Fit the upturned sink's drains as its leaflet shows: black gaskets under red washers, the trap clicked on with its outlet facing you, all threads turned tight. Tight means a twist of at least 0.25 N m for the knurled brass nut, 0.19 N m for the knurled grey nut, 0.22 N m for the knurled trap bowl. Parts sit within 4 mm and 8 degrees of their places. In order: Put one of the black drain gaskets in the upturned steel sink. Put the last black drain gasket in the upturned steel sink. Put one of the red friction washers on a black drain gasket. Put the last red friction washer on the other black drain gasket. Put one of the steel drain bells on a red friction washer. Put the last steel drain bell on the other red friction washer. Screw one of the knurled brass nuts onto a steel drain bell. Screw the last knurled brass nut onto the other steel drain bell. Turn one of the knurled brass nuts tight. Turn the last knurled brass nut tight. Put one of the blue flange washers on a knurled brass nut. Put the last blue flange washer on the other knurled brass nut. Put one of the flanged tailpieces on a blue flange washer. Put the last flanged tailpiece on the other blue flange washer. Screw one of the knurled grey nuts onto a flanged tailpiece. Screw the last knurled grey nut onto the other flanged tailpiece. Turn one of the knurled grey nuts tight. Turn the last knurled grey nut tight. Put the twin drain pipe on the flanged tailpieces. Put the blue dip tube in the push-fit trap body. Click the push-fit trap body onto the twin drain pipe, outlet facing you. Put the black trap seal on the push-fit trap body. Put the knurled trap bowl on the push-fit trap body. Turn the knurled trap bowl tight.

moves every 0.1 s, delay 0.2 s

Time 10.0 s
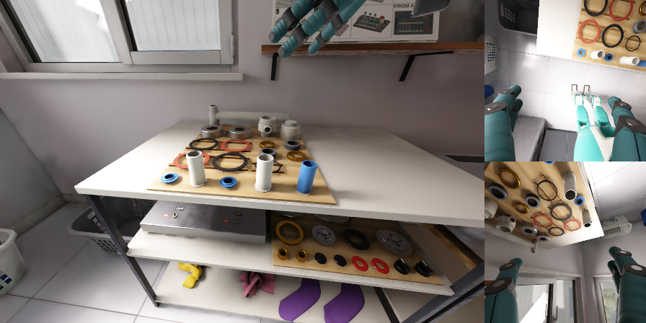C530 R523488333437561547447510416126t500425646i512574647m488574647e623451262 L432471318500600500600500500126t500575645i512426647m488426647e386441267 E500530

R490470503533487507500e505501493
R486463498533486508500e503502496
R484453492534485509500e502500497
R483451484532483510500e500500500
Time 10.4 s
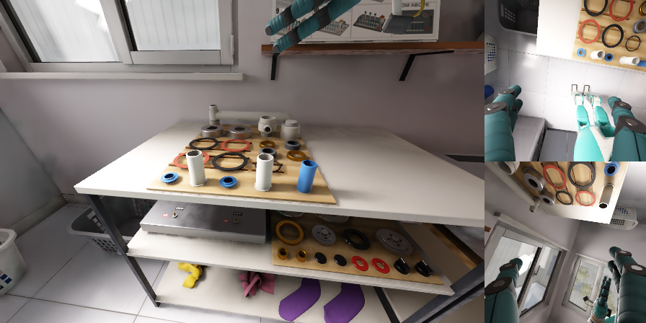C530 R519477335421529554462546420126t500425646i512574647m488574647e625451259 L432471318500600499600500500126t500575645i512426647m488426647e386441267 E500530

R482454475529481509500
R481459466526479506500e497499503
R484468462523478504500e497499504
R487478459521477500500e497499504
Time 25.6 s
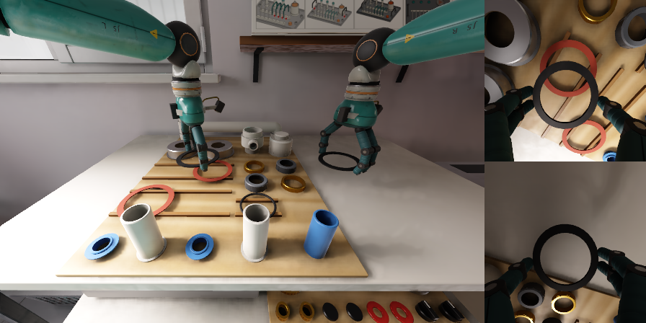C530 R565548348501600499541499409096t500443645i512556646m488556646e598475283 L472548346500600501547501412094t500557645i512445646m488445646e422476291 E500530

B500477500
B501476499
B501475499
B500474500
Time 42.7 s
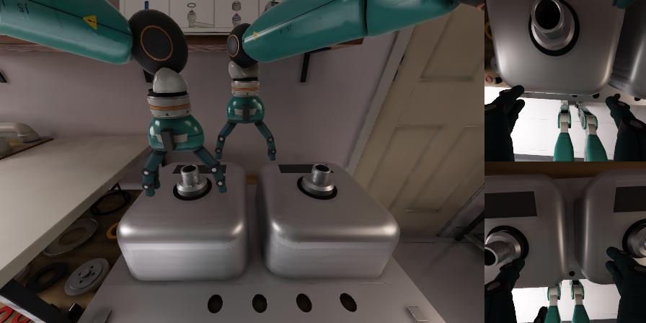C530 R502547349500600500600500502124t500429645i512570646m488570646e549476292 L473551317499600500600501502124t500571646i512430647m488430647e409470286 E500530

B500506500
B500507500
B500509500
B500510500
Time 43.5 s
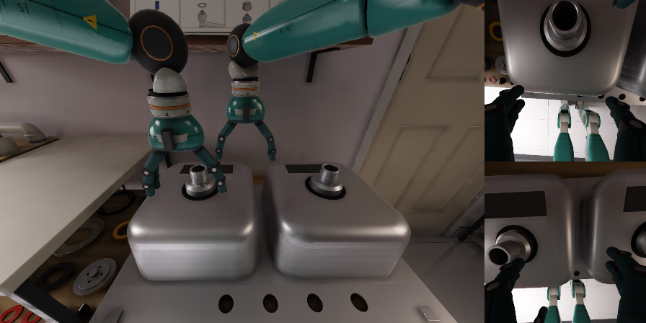C530 R502547349500600500600500502124t500429645i512570646m488570646e549476292 L473551317499600500600501502124t500571646i512430647m488430647e410470286 E500530

B500517500
B499518500
B499519500
B500520500
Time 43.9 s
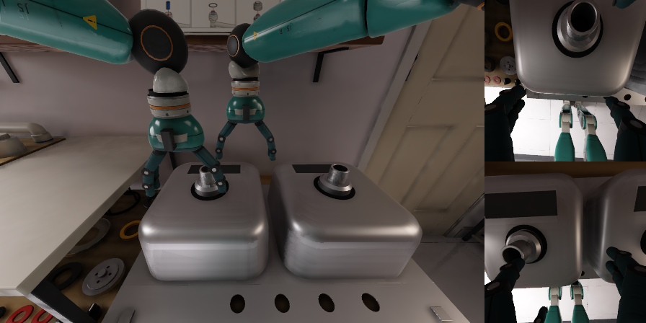C530 R502547349500600500600500502124t500429645i512570646m488570646e550476292 L473551317499600500600501502124t500571646i512430647m488430647e410470286 E500530

B500521500
B500523500
B500524500
B500525501
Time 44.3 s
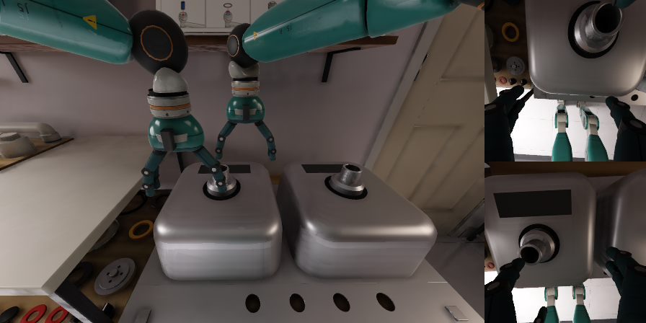C530 R502547349500600500600500502124t500429645i512570646m488570646e550476292 L473551317499600500600501502124t500571646i512430647m488430647e410470286 E500530

B500526501
B500527500
B500528500
B499529500
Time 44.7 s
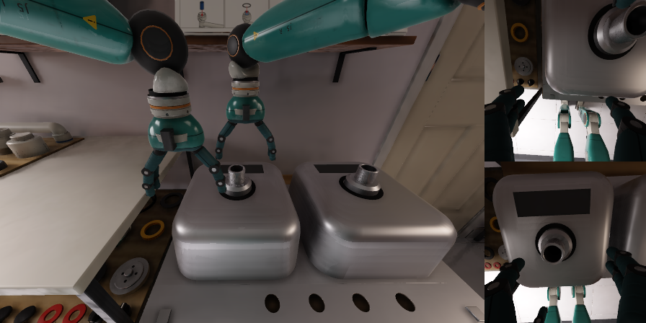C530 R502547349500600500600500502124t500429645i512570646m488570646e549476292 L473551317499600500600501502124t500571646i512430647m488430647e409470286 E500530

B499530500
B500530500
B500531500
B500533500
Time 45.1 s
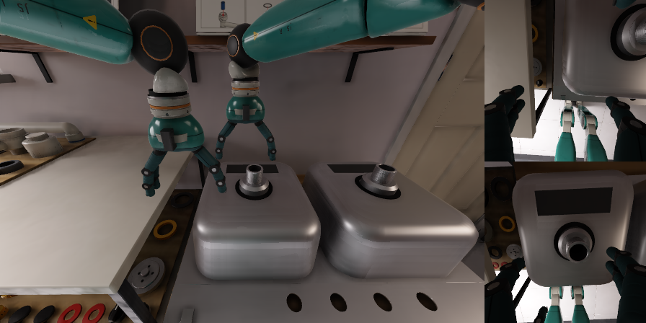C530 R502547349501600500600500502124t500429645i512570646m488570646e550477292 L473551317499600500600501502124t500571646i512430647m488430647e411471287 E500530

B500534500
B500534500
B499535500
B499535500
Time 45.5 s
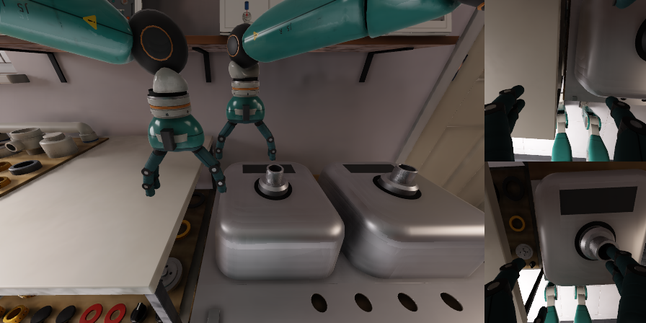C530 R502547349501600500600499502124t500429645i512570646m488570646e549476292 L473551317499600500600501502124t500571646i512430647m488430647e409470286 E500530

B500536500
B500537501
B500538501
B500538500
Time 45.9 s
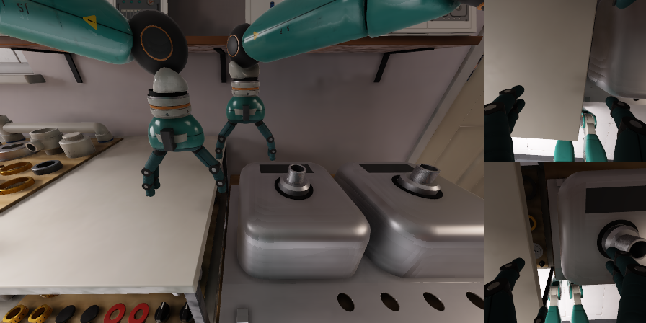C530 R502547349500600500600500502124t500429645i512570646m488570646e549476292 L473551317499600500600501502124t500571646i512430647m488430647e409470286 E500530

B500538500
B499539500
B499539500
B500540500
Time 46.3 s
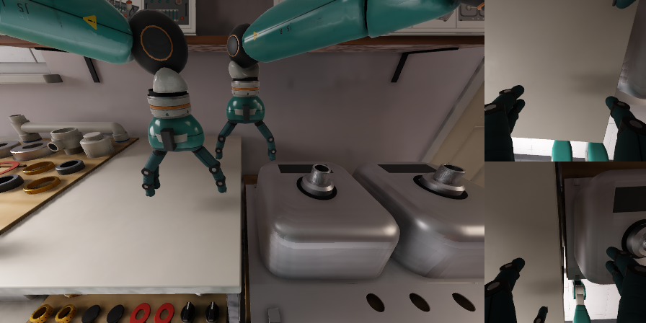C530 R502547349500600500600500502124t500429645i512570646m488570646e549476292 L473551317499600500600501502124t500571646i512430647m488430647e409470286 E500530

B500540500
B500540500
B499541500
B499541500
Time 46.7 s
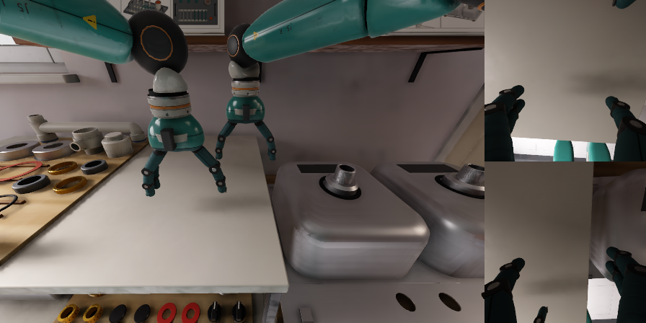C530 R502547349501600500600499502124t500429645i512570646m488570646e549476292 L473551317499600500600501502124t500571646i512430647m488430647e409470286 E500530

B500541500
B500541501
B500541501
B500541500
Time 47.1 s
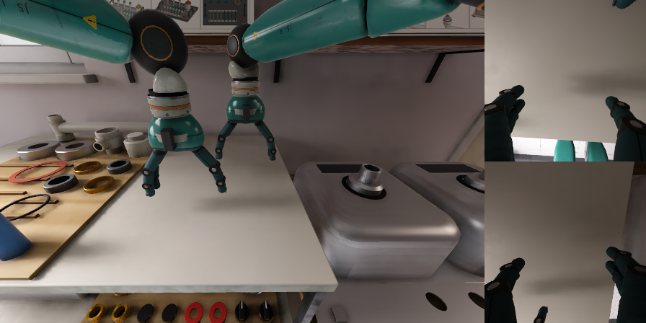C530 R502547349501600500600499502124t500429645i512570646m488570646e551477292 L473551317499600500600501502124t500571646i512430647m488430647e411471287 E500530

B500541500
B499541500
B499541500
B500541500
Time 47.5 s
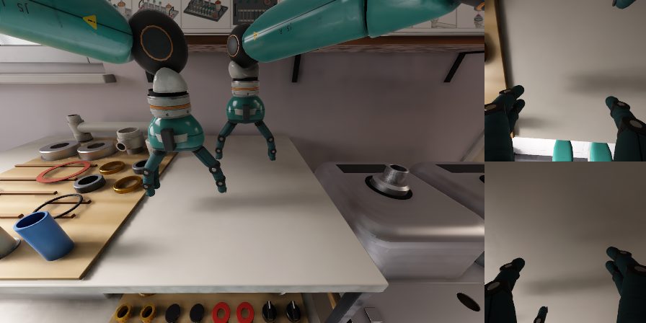C530 R502547349501600500600499502124t500429645i512570646m488570646e551476292 L473551317499600500600501502124t500571646i512430647m488430647e411470286 E500530

B500540500
B500540500
B499540500
B499540500
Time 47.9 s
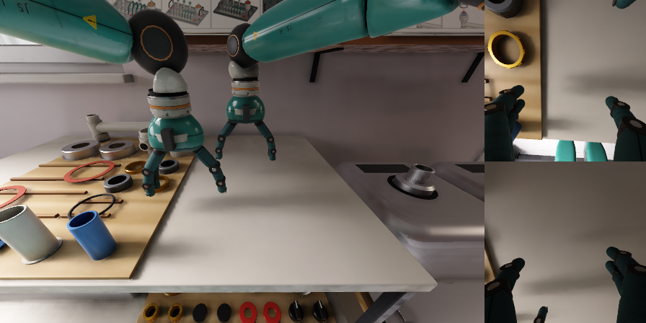C530 R502547349501600500600499502124t500429645i512570646m488570646e551476292 L473551317499600500600501502124t500571646i512430647m488430647e411470286 E500530

B500539500
B500539501
B500538501
B500538500
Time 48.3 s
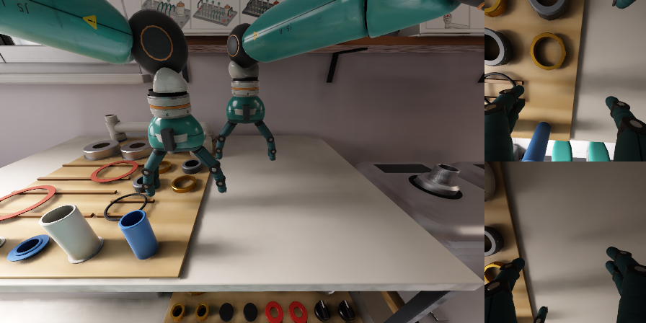C530 R502547349501600500600499502124t500429645i512570646m488570646e551477292 L473551317499600500600501502124t500571646i512430647m488430647e411471287 E500530

B500537500
B499536500
B499536500
B500535500
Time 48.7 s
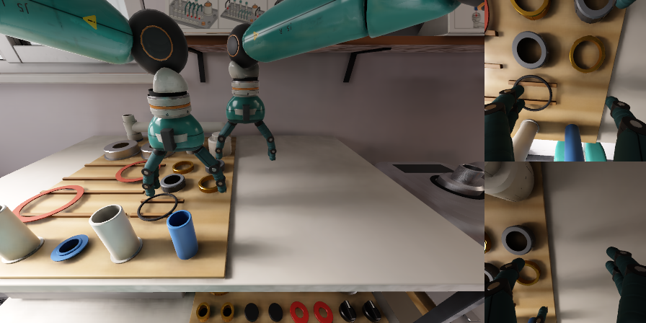C530 R502547349501600500600499502124t500429645i512570646m488570646e549476292 L473551317499600500600501502124t500571646i512430647m488430647e409470286 E500530

B500534500
B500534500
B500533500
B500532500
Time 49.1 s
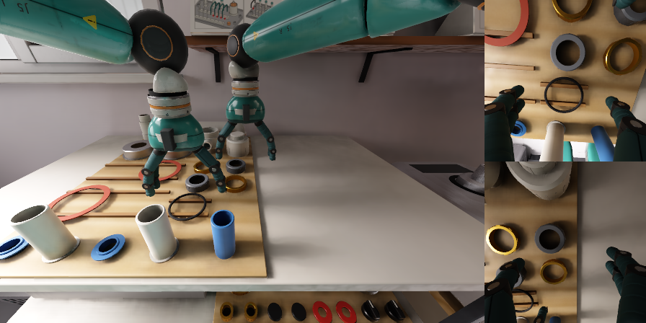C530 R502547349501600500600499502124t500429645i512570646m488570646e549476292 L473551317499600500600501502124t500571646i512430647m488430647e409470286 E500530

B499531500
B499531500
B500530500
B500528500
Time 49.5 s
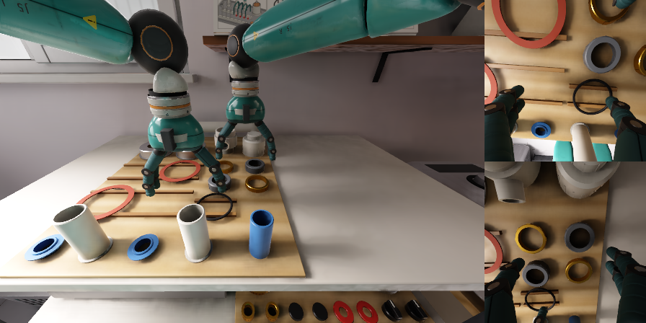C530 R502547349501600500600499502124t500429645i512570646m488570646e550476292 L473551317499600500600501502124t500571646i512430647m488430647e411470286 E500530

B500527501
B500526501
B500525500
B499524500
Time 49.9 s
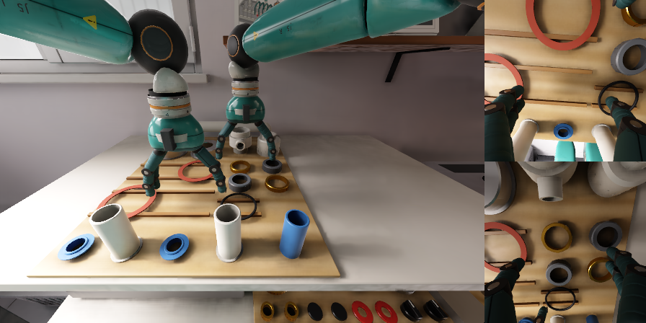C530 R502547349501600500600499502124t500429645i512570646m488570646e550476292 L473551317499600500600501502124t500571646i512430647m488430647e410470286 E500530

B499524500
B500522500
B500521500
B500519500
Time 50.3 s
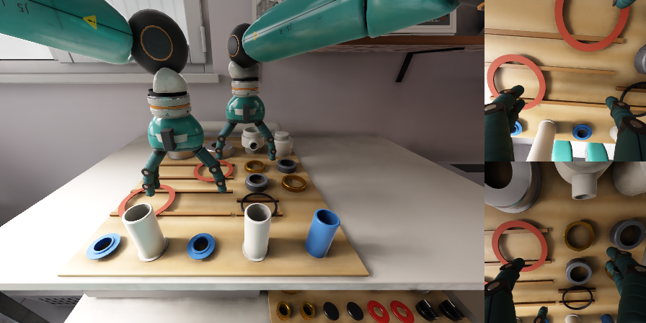C530 R502547349501600500600499502124t500429645i512570646m488570646e550477292 L473551317499600500600501502124t500571646i512430647m488430647e410470286 E500530

B500518500
B500517500
B500516500
B500515500
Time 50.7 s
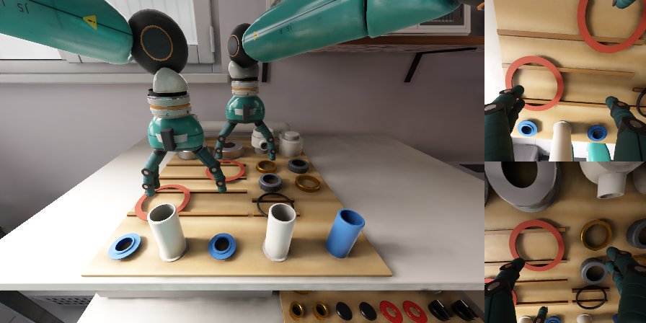C530 R502547349501600500600499502124t500429645i512570646m488570646e549476292 L473551317499600500600501502124t500571646i512430647m488430647e409470286 E500530

B500513500
B500512500
B500511500
B500510500
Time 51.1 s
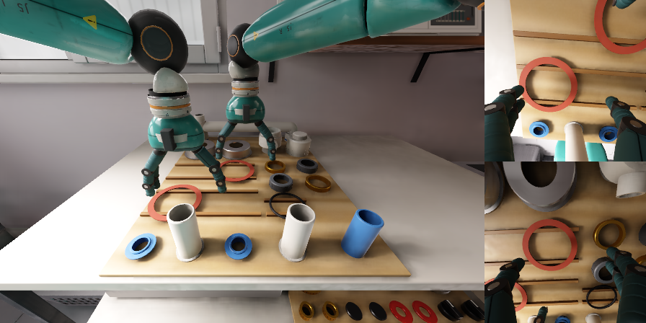C530 R502547349501600500600499502124t500429645i512570646m488570646e549476292 L473551317499600500600501502124t500571646i512430647m488430647e410470286 E500530

B500508500
B500506500
B500505500
B500504500
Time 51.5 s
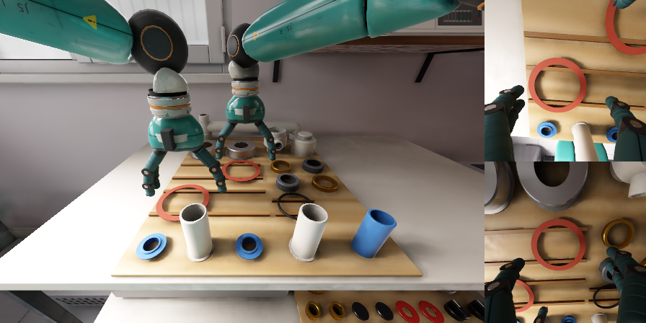C530 R502547349501600500600499502124t500429645i512570646m488570646e549476292 L473551317499600500600501502124t500571646i512430647m488430647e409470286 E500530

B500503500
hold
hold
hold
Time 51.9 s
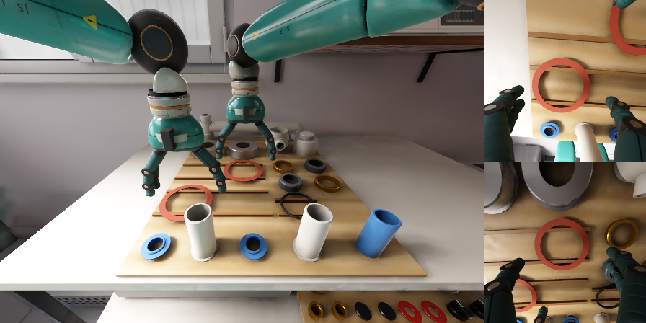C530 R502547349501600500600499502124t500429645i512570646m488570646e549476292 L473551317499600500600501502124t500571646i512430647m488430647e409470286 E500530

R498505503t500502501i500498501m500498501
R495510506500501500500t500503501m500497501
R496508504m500498501
hold
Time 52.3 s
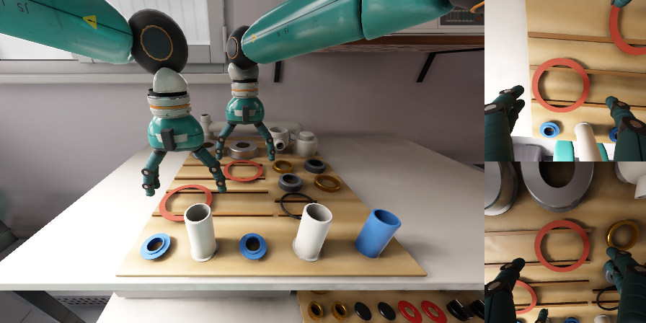C530 R501549350500600500600500501121t500430646i512569647m488569647e544478291 L473551317499600500600501502124t500571646i512430647m488430647e409470286 E500530

Rt500501500i500499500m500499500
R500500500
hold
Rt500501500
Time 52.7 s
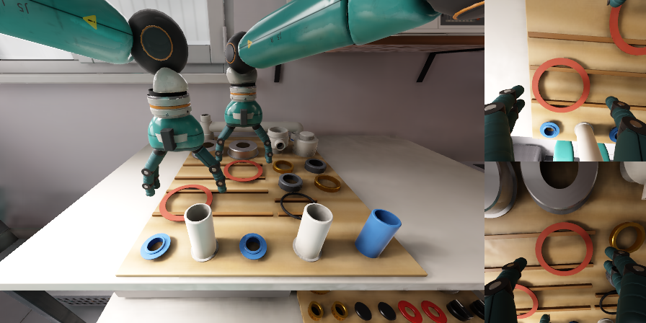C530 R501549351500600500600500501118t500432646i512567647m488568647e543478291 L473551317499600500600501502124t500571646i512430647m488430647e409470286 E500530

Rt500499499i500501499m500501499
hold
R500501500 L499501500
R500506500 L497506501
R499513501 L494512502
R499515501 L494515502500501500500
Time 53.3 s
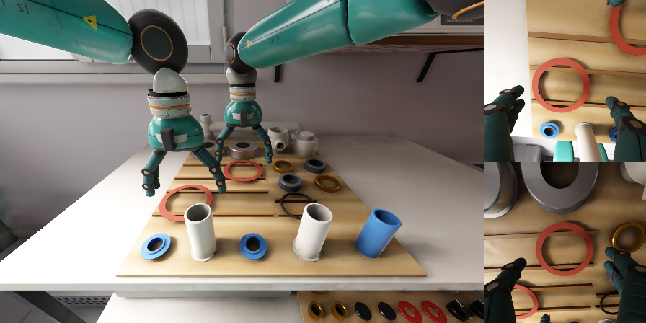C530 R501550351500600500600500501119t500431645i512568646m488568646e543479291 L473551317499600500600501502124t500571646i512430647m488430647e409471286 E500530

R499514500 L495515502
R500512500 L498513501
R500511500 L500511500
R500506500 L500506500
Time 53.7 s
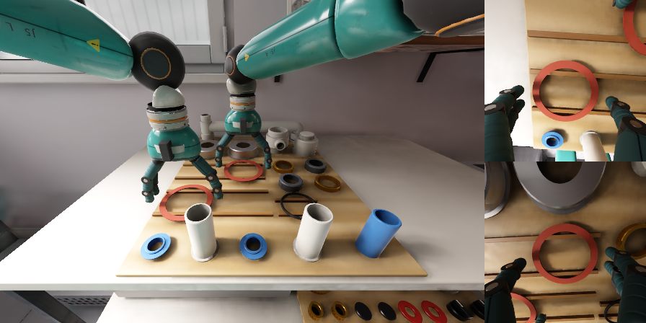C530 R500556351500600500600500501120t500431645i512568646m488568646e538482289 L471557318499600500600501501124t500571646i512430647m488430647e408474286 E500530

hold
hold
hold
Rt500505500i500495500m500495500 Lt500495500i500504500m500504500
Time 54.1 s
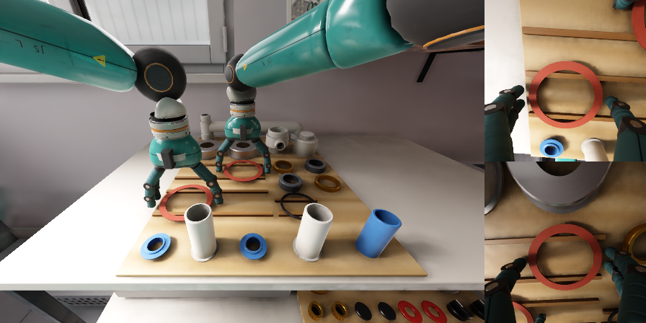C530 R500558351500600500600500501120t500431645i512568646m488568646e537483288 L471559318499600500600501501124t500571646i512430647m488430647e409475286 E500530

Rt500506500m500494500 Lt500488500i500512500m500512500
Ri500495500m500494500
Rt500503500i500495500m500495500 Lt500499500i500500501m500499500
Ri500495500m500496500 Lt500501500i500498500m500496500
Rt500500501i500499501m500498501 Lt500499500i500501500m500499500
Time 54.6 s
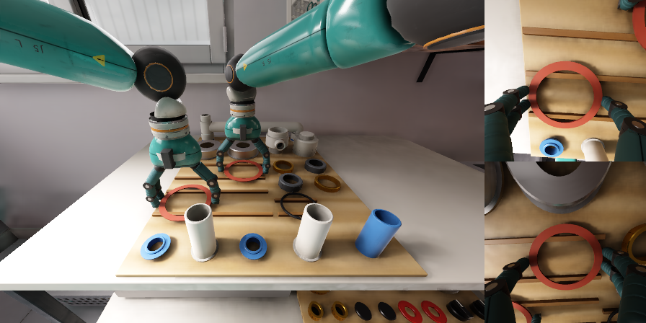C530 R500558351500600500600500501108t500437645i512562647m488562646e537483288 L471559318499600500600501501107t500563645i512439646m488439647e409475286 E500530

Lt500498500i500502500
Rt500503501i500498501m500497501 Lm500502500
Ri500497500m500497500 Lt500498500i500502500m500502500
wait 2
R500493500 L500496500
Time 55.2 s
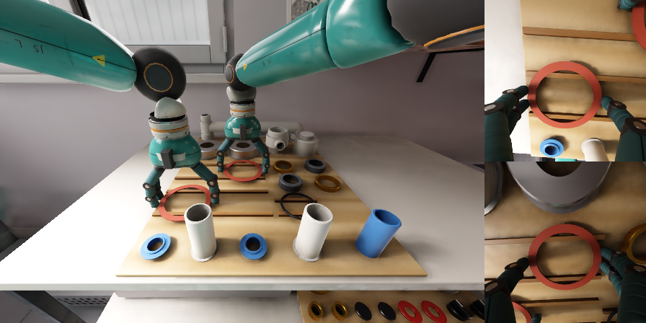C530 R500558351500600500600500501107t500436646i512560647m488560647e537483288 L471559318499600500600501501108t500563645i512438647m488437647e409475286 E500530

R502486500 L500491500
R510485500 L500488501i500502500
R520489499 L500489503
R534493498 L501491507
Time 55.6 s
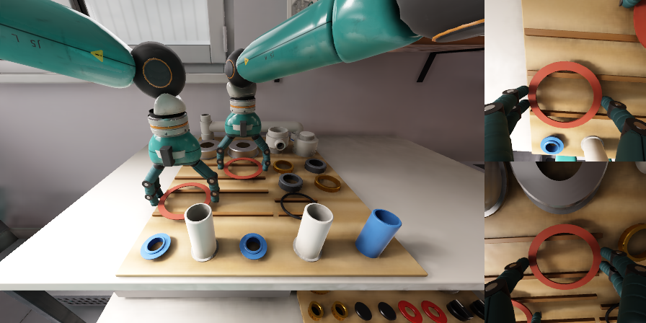C530 R501555351501600500600499501107t500436646i512560647m488560646e540481289 L471557318499600500600501501108t500563645i512438647m488438647e408474286 E500530

R544494497 L502492512t500497501i500503501m500501500
R549495497 L502494519
R550495497 L502494524
R550495497 L502494527
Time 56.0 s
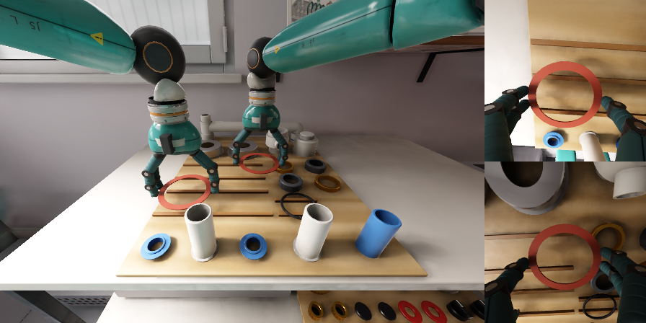C530 R514551350501600500600499501107t500436646i512560647m488560646e560478293 L471553321499600500600501501108t500563645i512438646m488438647e409472286 E500530

R549495497 L502493529
R549495497 L502493529
R549494498 L502494528
R548495498 L502495525
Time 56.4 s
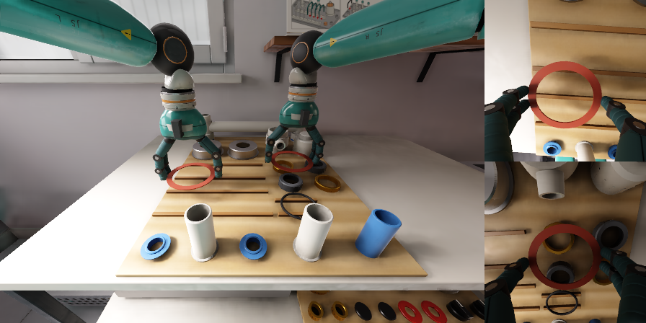C530 R539549349500600500600500501107t500436646i512560647m488560646e585475289 L472550334499600500600501501107t500563646i512438647m488438647e417472289 E500530

R545496498 L502495521
R535496498 L501496515
R524497498 L500498510
R512499499500500499500 L500499505
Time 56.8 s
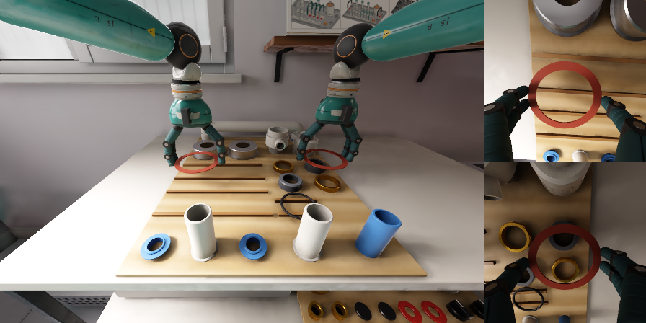C530 R557547348500600500600500501107t500436646i512560647m488560646e595474285 L473548344499600500600501501107t500563646i512438647m488438647e423472291 E500530

hold
R500500500
hold
hold
